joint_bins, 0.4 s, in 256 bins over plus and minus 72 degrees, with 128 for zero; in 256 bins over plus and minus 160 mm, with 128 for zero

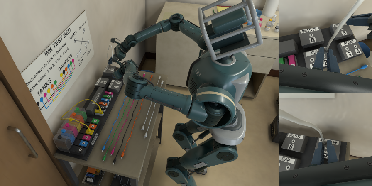R joints 96 42 -113 76 85 -28 19, 685 -235 98, 66 27 -70, 38 -93 1, 10. L joints 100 1 -117 78 59 -41 73, 599 -109 104, 64 -33 -70, -47 -88 -1, 10. Torso joints 358. Base. Camera 142 836 986, 22 -67 -71, -96 -28 -3

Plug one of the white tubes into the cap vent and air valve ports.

126 127 127 127 125 131 131 0 124 128 127 128 122 129 132 0 128 128 128 128
